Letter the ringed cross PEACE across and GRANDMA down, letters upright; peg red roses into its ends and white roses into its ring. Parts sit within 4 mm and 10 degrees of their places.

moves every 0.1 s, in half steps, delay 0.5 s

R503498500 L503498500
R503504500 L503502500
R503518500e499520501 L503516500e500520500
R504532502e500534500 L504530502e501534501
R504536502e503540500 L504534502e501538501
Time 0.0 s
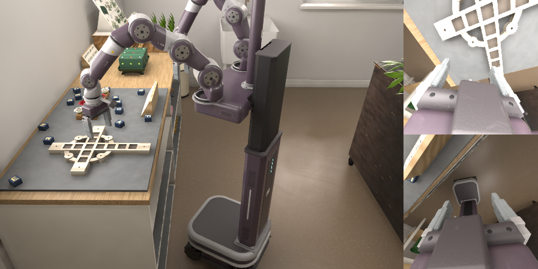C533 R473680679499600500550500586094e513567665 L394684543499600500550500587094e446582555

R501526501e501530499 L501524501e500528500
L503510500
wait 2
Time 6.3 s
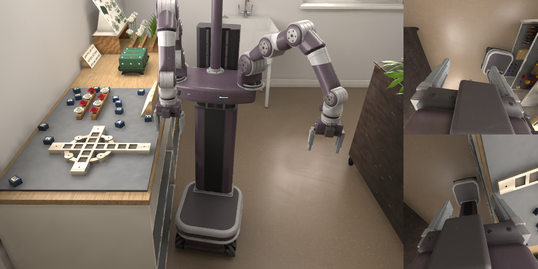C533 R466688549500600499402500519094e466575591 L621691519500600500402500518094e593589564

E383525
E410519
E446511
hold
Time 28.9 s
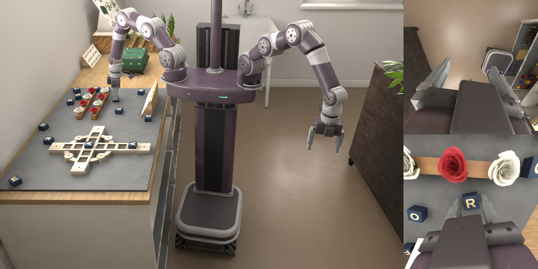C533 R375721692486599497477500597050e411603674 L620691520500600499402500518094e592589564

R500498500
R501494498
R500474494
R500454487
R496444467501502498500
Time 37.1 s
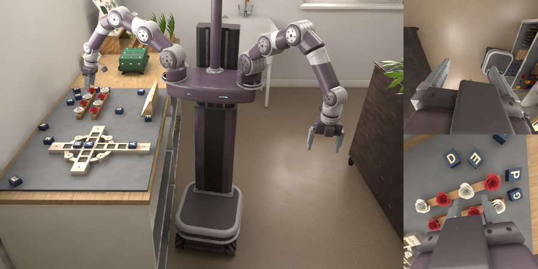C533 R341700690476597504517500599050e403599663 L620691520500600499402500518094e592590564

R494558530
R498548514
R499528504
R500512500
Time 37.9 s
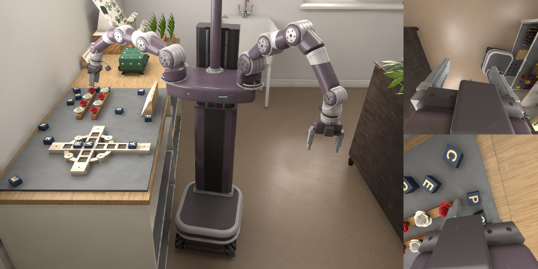C533 R337712722474596505521500598050e402626682 L620691520500600499402501518094e592590564

hold
R501498496
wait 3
R504496506500498500500
R505498510499494502500
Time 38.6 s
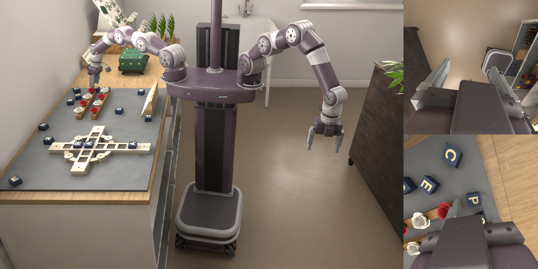C533 R337713722474596506521500598050e402627682 L620691520500600499402501518094e592590564

R504512508
R503528503
R503534499
R501528498
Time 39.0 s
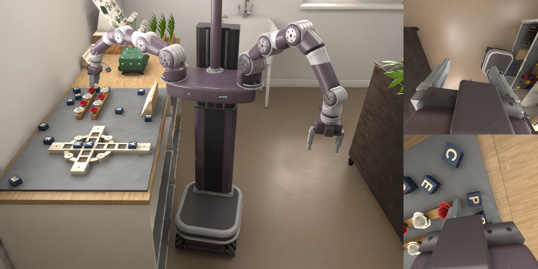C533 R337713721474596505520500598050e402627681 L620691520500600499402501518094e592590564

R500516500502500501500
R500506500502500501460
R501500498500500500460
R501498498500500500460
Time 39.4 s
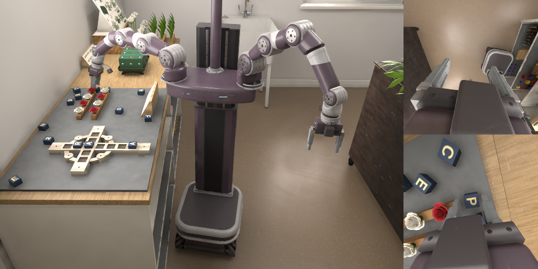C533 R338717723473596504518501598050e403630683 L621691520500600499402500518094e592590564

R502498501500500500490
R502498501500500500490
R500496500500500500490
R501492498
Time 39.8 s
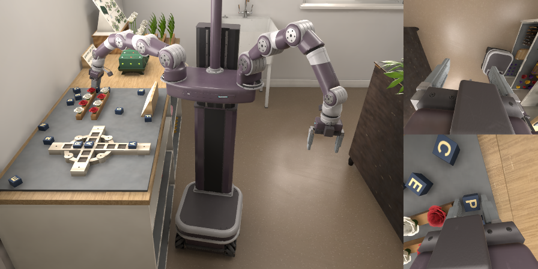C533 R338720723473596505518500598035e402633683 L620691520500600499402501518094e592590564

R501472498
R502446494500498500500
R505422478501494498500
R509412459501490496500
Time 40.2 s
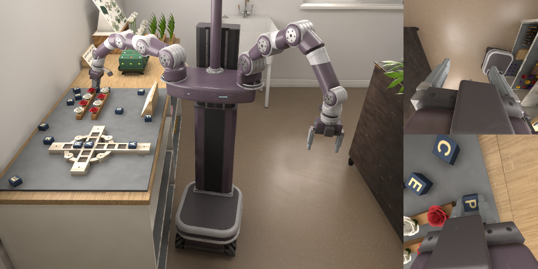C533 R338720723473596505518500598035e402633683 L620691520500600499402501518094e592590564

R516424434499482496500
R519444409498476493500
R522470389499470491500
R524488377499466491500
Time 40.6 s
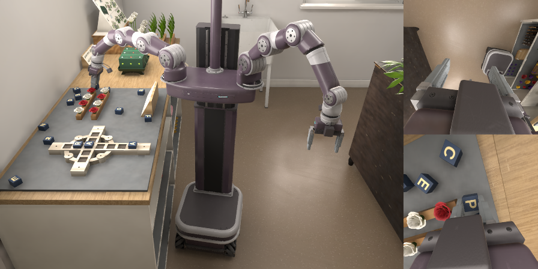C533 R338713722473596505517500599035e403628682 L620691520500600499402501518094e592590564

R526498370498464493500
R526500370498464493500
R526500370496464492500
R526498370496464492500
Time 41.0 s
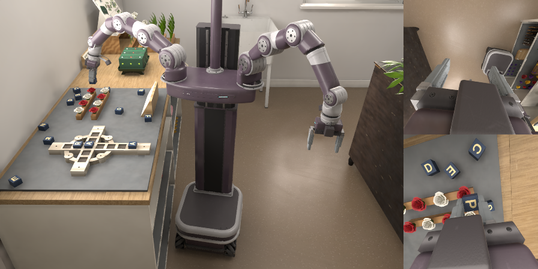C533 R340699707475597502503499600035e404609675 L621691520500600499402501518094e592590564

R526500370496464494500
R525500372495464496500
R525500372495464496500
R526500370495464496500
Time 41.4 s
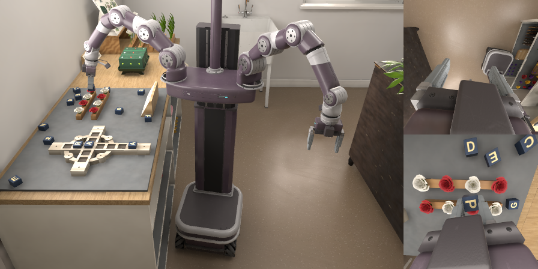C533 R345698679480598496477499597035e405598663 L620691520501600499402501518094e592589564

R525500372495464496500
R525498372492464498500
R525500372492464498500
R525500372492464498500
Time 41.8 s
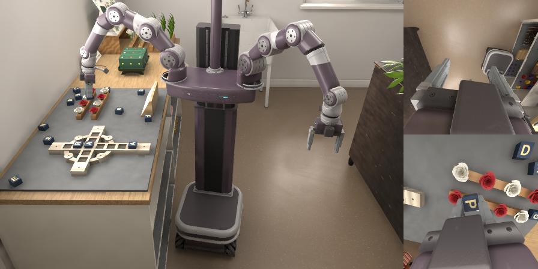C533 R350698652485598490453502588035e405592650 L620691519501600499402501518094e592590564

R525500372492464499500
R525502372492464499500
R525502373491464501500
R523502371491464501500
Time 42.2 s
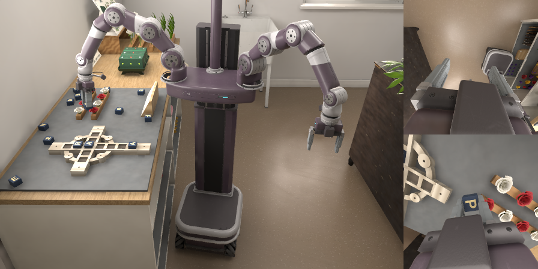C533 R355698624491598484432506573035e406590636 L620691519501600499402501518094e592590564

R525504372489466501500
R525506373489466501500
R523508373489466503500
R522512375489466503500
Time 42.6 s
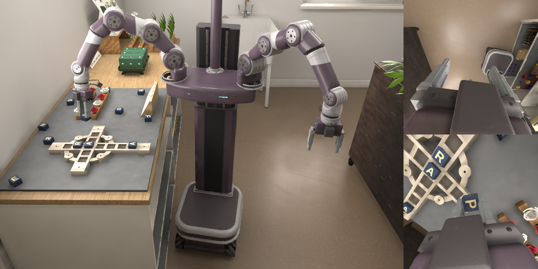C533 R360699597496598478415509553035e406591622 L620691519500600499402501518094e592590564

R523516379488466504500
R522522389488470504500
R515526415491478503500
R512530443493484502500
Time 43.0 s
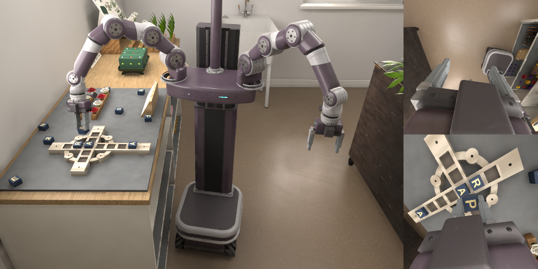C533 R365700569502596472405510529035e408595609 L620691519500600499402501518094e592590564

R507524473
R502514492e493510489 Le501504498
hold
hold
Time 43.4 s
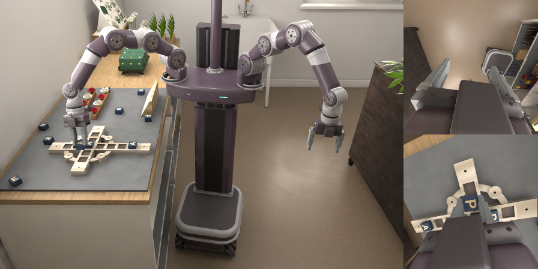C533 R369704545506594467401509506035e409604596 L621691519500600499402501518094e592589565

hold
hold
hold
R501498504
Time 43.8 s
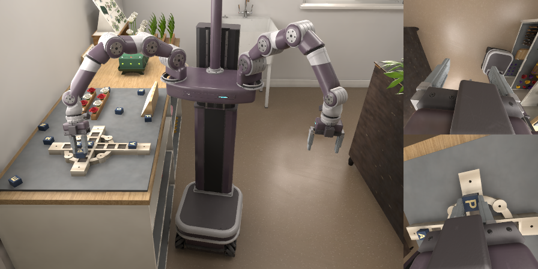C533 R370709539507593465400508501035e408609591 L621691519500600500402500518094e592589565

hold
R501498504
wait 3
R499512502499500502500
R499522502
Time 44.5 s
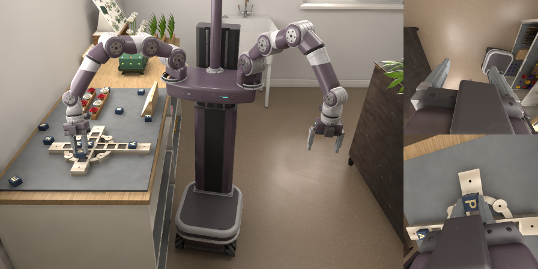C533 R370709539507593465400508501035e408609591 L621691519500600499402500518094e592590565

R500522500497500501500
R499514502
R498508506
R496506507501500503500
R499512504510500509500
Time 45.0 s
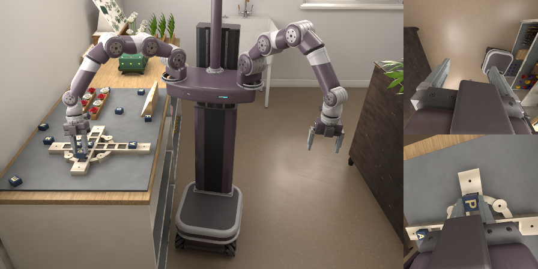C533 R370710540507593465400508501035e407610591 L621691519500600499402500518094e592590565

R504516499518500516500
R505512497513500513500
hold
hold
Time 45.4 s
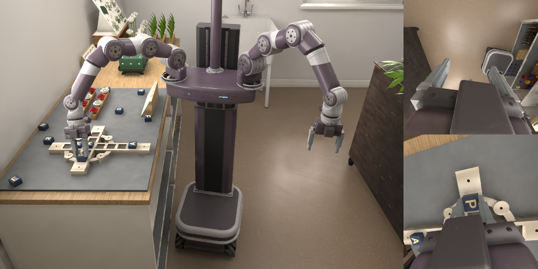C533 R370714540507593464400508501035e406612591 L620691519500600500402500518094e592590565

hold
R499502502500500500515
hold
hold
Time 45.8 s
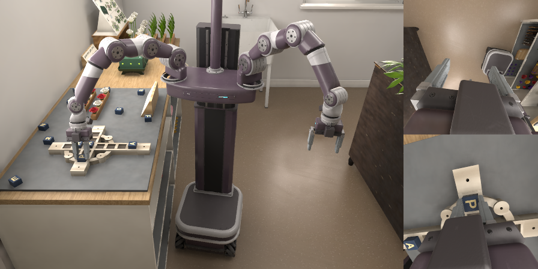C533 R370716540499596472400499501035e409613588 L621691519500600499402500518094e592590565

hold
R501494503
R501478504
R495464509500504500500
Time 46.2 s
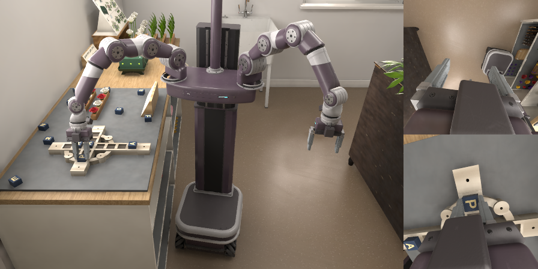C533 R370716540499596472400499501040e409613587 L621691519500600499402500518094e592590565

R480462523502516501500
R461470542506528500500
R439480564508544501500
R423488580510554503500
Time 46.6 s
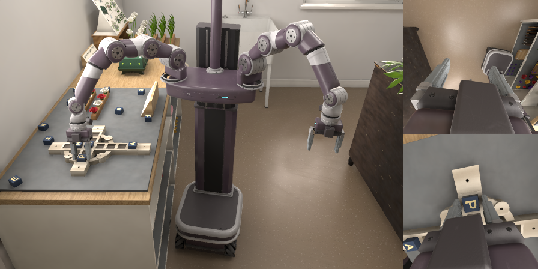C533 R370716539499596472400499501050e409613587 L620691519500600499402500518094e592590565

R414492588508560507500
R411496591506564508500
R411498591503566509500
R411498591503564511500
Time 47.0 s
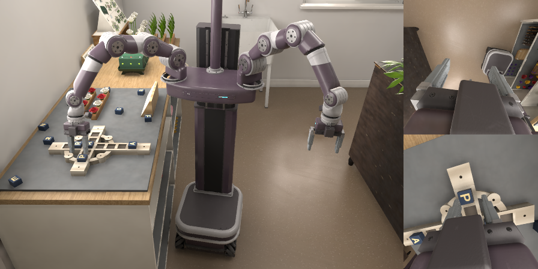C533 R366710544496597474401499513050e409607591 L621691519500600500402500518094e592590565

R411496591502564513500
R411496591499564516500
R411498593496564518500
R411498593494562519500
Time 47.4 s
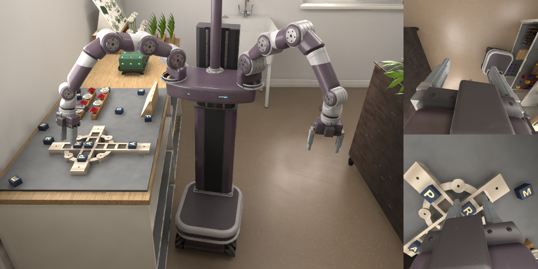C533 R348708562484597484415494553050e403607598 L620691519500600499402500518094e592590565

R411498593491562520500
R411500591489562522500
R418504584488556523500
R426508577489550522500
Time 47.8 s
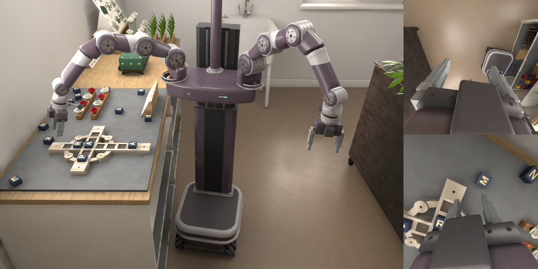C533 R329708581470595495449489585050e398611606 L620691519500600499402500518094e592590565

R442514561492538518500
R462518540493524515500
R480516521497512510500
R494508506
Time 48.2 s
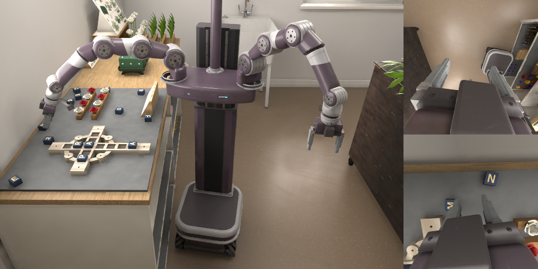C533 R310708600458591505494491599050e392620614 L620691519500600499402500518094e592590565

R501502503
hold
hold
hold
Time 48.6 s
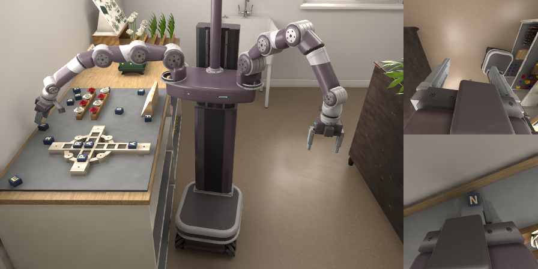C533 R298711613450586512523499597050e389632619 L620691519500600499402501518094e592590565

R501512503
R501526504500498500500
R500532506
R501526504
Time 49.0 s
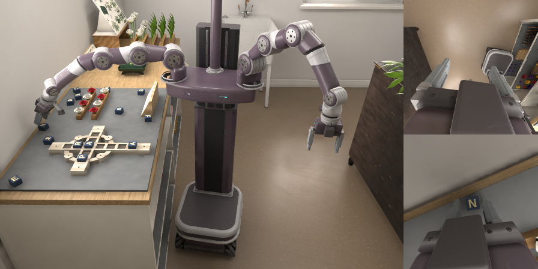C533 R297712614448585513524500597050e388634619 L620691519500600499402501518094e592590565

R501516503
R502506501500500500460
R502498501500500500460
R502498501500500500460
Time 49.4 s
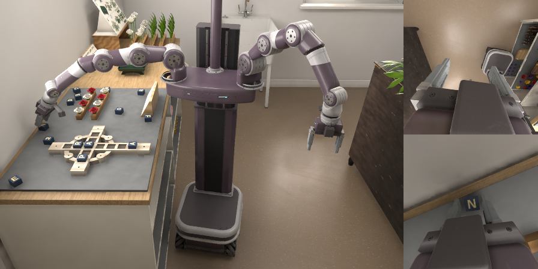C533 R297716615448585513523500597050e388636619 L620691519500600500402500518094e592590565

R501498503500500500490
R501498503500500500490
R501498503500500500490
R502492501
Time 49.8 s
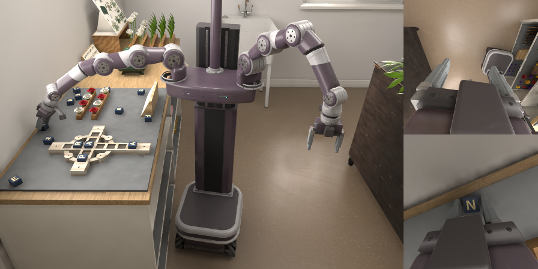C533 R297720615449585513523500597035e388641619 L620691519500600499402501518094e592590565

R505474497
R511454493
R526440479
R542438461501500498500
R559446442501498496500
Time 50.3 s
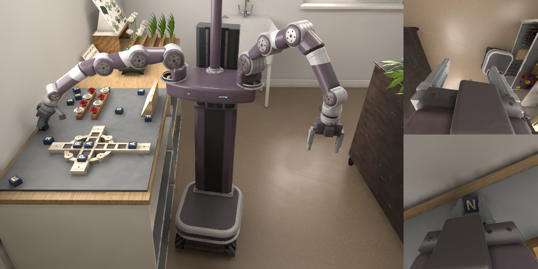C533 R297720615449585513523499597034e388641619 L620691519500600499402501518094e592590565

R572456429
R579468419501498496500
R582478416502500494500
R585486414502500494500
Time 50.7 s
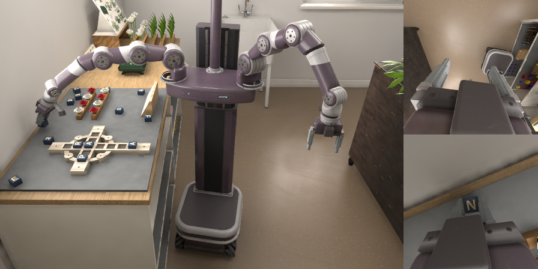C533 R299712613448585513523500597034e389631618 L620691519501600499402501518094e592590565

R585490414502498494500
R587494415504498495500
R588498413
R586500412501498496500e540486444 Le500502500
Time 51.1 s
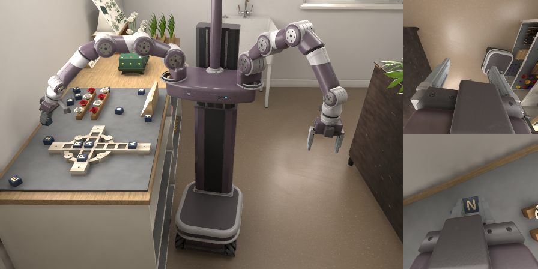C533 R313703598449585513522498598034e396615610 L620691519501600499402501518094e592590564

R585500414502498494500
R583502414502498494500
R583502414501498496500
R580502417501498496500
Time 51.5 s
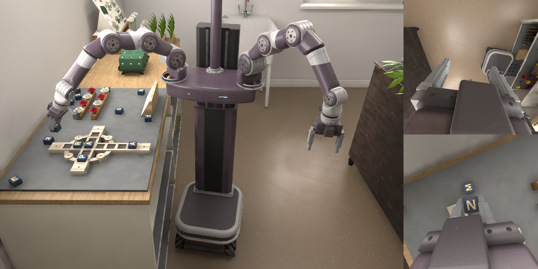C533 R330701579452587514521496598034e405608599 L620691519501600499402501518094e592590565

R574504423501498496500
R560508440
R543508457501500498500
R524504478
